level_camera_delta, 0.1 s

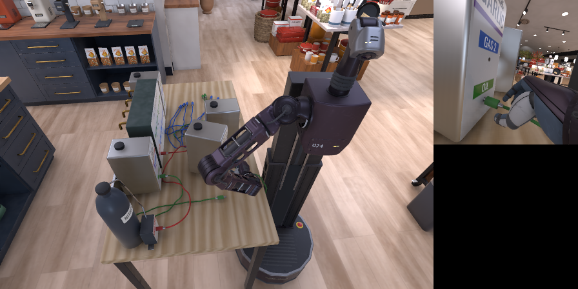R 76 919 745, -50 71 49, 25 -42 87, 16, tips 12 19 104, 13 59 105, 5 37 62, -9 34 56, -18 33 50. Base. Camera 1830, 0 71 70, 100 0 0

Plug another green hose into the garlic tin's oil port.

R500500500500500500496t500504500i500495500m500500500r500500500l500499500
